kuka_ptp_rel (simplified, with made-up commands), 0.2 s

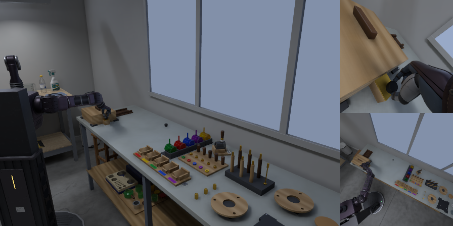R joints 83 42 -99 61 56 -57 69, 652 -333 70, 0 0 -100, 83 -56 0, 12, tips 3 22 103, 14 55 105, 5 38 58, -8 34 53, -18 34 47. Torso joints 642. Base. Camera -1334 -833 732, 95 -2 -31, -3 -100 -2

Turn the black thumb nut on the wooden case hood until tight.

PTP_REL {A1 -0.07, A2 -0.27, A3 0.01, A4 -0.46, A5 0.12, A6 0.08, A7 -0.20}
GRIP(19.0)
SET_thumb({thumb_x -1.8, thumb_y -3.9, thumb_z -0.2})
SET_index({index_x 0.6, index_y 2.9, index_z -0.3})
SET_base({forward -0.1, left -0.2, turn_left -0.06})
